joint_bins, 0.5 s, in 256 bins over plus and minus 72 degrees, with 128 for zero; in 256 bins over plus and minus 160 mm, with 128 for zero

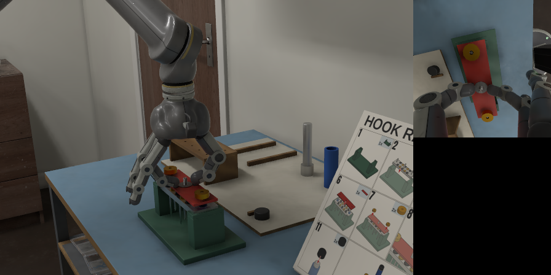R joints -28 57 -68 119 48 68 104, 481 -199 105, 0 0 -100, -94 34 0, 21, tips 0 -25 158, 30 100 174, 0 19 160, -30 101 174. Torso joints 773. Base. Camera -24 -1138 540, 49 82 -31, 85 -53 -5

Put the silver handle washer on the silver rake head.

128 128 128 128 128 128 128 67 128 123 128 128 145 117 128 134 128 128 143 118 128 128 128 128
